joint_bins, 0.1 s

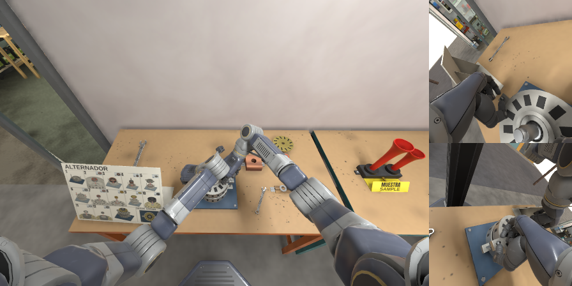R joints 10 48 -50 43 70 -94 -111, 475 -69 121, -1 0 -100, -66 75 0, 7, tips 17 31 106, 18 63 108, 7 43 74, -10 40 66, -22 39 59. L joints -17 24 -24 71 -27 -102 100, 473 92 121, 0 1 -100, -42 -91 -1, 7, tips 17 -32 107, 18 -63 108, 6 -43 74, -10 -40 66, -21 -39 60. Torso joints 804. Base. Head 0 50. Camera 110 0 811, 64 0 -77, 0 -100 0

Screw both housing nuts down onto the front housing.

128 128 128 127 128 129 127 11 128 130 128 128 126 128 128 128 128 128 128 128 128 128 128 128 128 128 127 128 129 129 10 128 126 128 129 131 128 128 128 128 128 128 128 128 128 128 128 128 128 128 128 128
